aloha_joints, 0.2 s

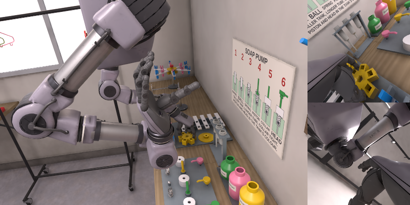R joints -60 -4 128 7 109 -10, 70 -301 593, 60 -28 75, -75 12 65, 96, tips 15 -12 123, 26 105 124, 5 106 125, -16 106 122, -40 102 103. L joints -23 1 92 32 -42 -53, 276 210 35, 0 0 -100, -82 57 1, 32, tips 13 -15 124, 23 -80 125, 5 -43 65, -12 -41 57, -27 -38 53. Torso joints 705. Base. Camera -64 -724 747, 18 88 -44, 96 -26 -14
[-0.402, 0.014, 1.607, 0.551, -0.731, -0.926, 0.33, 0.013, -0.015, 0.124, 0.023, -0.080, 0.125, 0.005, -0.043, 0.065, -0.012, -0.041, 0.057, -0.027, -0.038, 0.053, -1.046, -0.065, 2.241, 0.127, 1.907, -0.178, 1.00, 0.015, -0.012, 0.123, 0.026, 0.105, 0.124, 0.005, 0.106, 0.125, -0.016, 0.106, 0.122, -0.040, 0.102, 0.103, 0.705, 0.000, 0.000, 0.000]

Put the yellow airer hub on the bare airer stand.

[-0.445, 0.024, 1.742, 0.506, -0.805, -0.847, 0.17, 0.018, -0.040, 0.119, 0.021, -0.055, 0.120, 0.005, -0.044, 0.063, -0.011, -0.041, 0.057, -0.027, -0.039, 0.052, -1.046, -0.066, 2.240, 0.126, 1.908, -0.178, 1.00, 0.015, -0.012, 0.123, 0.026, 0.105, 0.124, 0.005, 0.106, 0.125, -0.016, 0.106, 0.122, -0.040, 0.102, 0.103, 0.706, 0.000, 0.000, 0.000]
